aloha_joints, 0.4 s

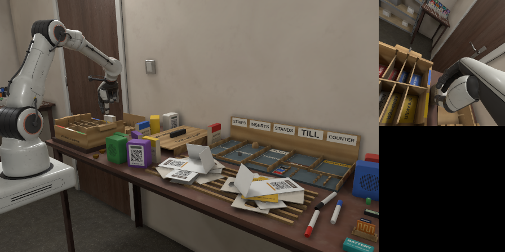R joints -20 25 91 29 52 -89, 631 336 144, 2 3 -100, 35 94 3, 17, tips 21 47 176, 34 85 178, 9 85 178, -14 57 94, -30 55 85. Torso joints 472. Base. Camera -315 -1089 470, 74 63 -25, 64 -77 -2
[-0.347, 0.439, 1.583, 0.503, 0.909, -1.557, 0.12, 0.021, 0.047, 0.176, 0.034, 0.085, 0.178, 0.009, 0.085, 0.178, -0.014, 0.057, 0.094, -0.030, 0.055, 0.085, 0.472, 0.000, 0.000, 0.000]

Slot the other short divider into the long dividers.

[-0.337, 0.443, 1.582, 0.466, 0.680, -1.191, 0.12, 0.021, 0.047, 0.176, 0.034, 0.085, 0.178, 0.009, 0.086, 0.178, -0.015, 0.057, 0.094, -0.030, 0.055, 0.085, 0.472, 0.000, 0.000, 0.000]
